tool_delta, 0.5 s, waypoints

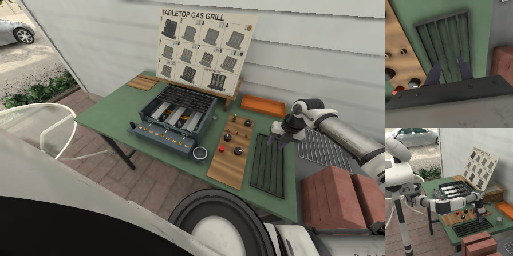R 389 514 329, 1 100 0, 92 -1 -40, 41. Base. Head 24 50. Camera 1425, 0 77 64, 100 0 0

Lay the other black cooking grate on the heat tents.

R445499537 B500500500
